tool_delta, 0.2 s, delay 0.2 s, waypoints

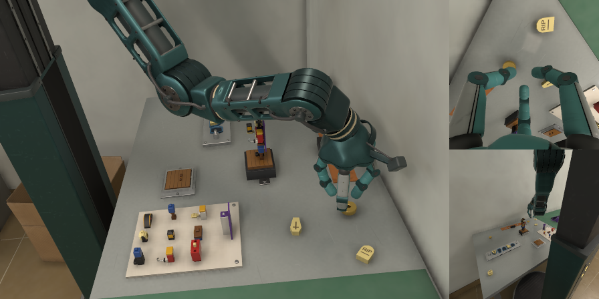R 156 545 575, 0 100 1, -98 0 -22, 31, tips 0 -24 152, 20 12 152, -21 12 152. Base. Camera 622, -7 58 81, 99 12 0

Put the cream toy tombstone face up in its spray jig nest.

R581503519501501517499t500501500i500500500m499500500 B500500500
